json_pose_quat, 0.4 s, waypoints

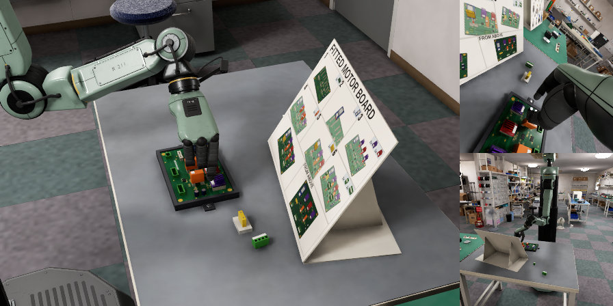R 460 -261 75, 1 -3 -100, -11 -99 3, 17, tips 19 31 148, 20 82 150, 8 53 81, -13 49 74. Base. Camera 160 -1238 819, 28 77 -57, 93 -36 -4
{"arm": {"position": [0.460, -0.261, 0.075], "rotation": [0.015, 0.998, -0.057, 0.006], "gripper": 0.017, "thumb": [0.019, 0.031, 0.148], "index": [0.020, 0.082, 0.150], "middle": [0.008, 0.053, 0.081], "ring": [-0.013, 0.049, 0.074]}, "base": [0.000, 0.000, 0.000]}

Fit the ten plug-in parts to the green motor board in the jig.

{"arm": {"position": [0.478, -0.372, 0.065], "rotation": [-0.002, 0.999, -0.045, 0.007], "gripper": 0.024, "thumb": [0.020, 0.027, 0.149], "index": [0.020, 0.086, 0.150], "middle": [0.008, 0.052, 0.090], "ring": [-0.014, 0.048, 0.079]}}
